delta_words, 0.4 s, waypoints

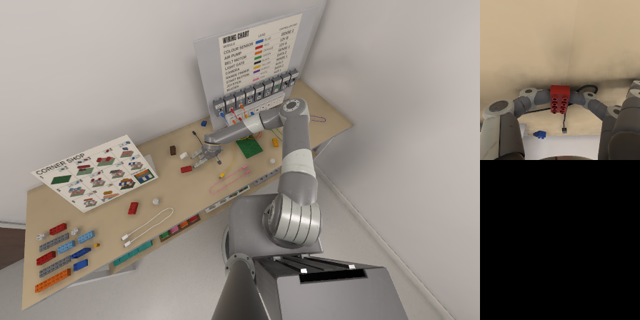R -192 918 530, -21 94 28, -86 -4 -50, 26, tips 0 -27 158, 30 126 156, 0 23 160, -30 115 164. Base. Head -4 62. Camera 924, 0 88 47, 100 0 0

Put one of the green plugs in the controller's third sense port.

R right 2 up 2 near 1 ccw 1 close 15t500505498i500502498m500492496r500502499 B500500500 E501500
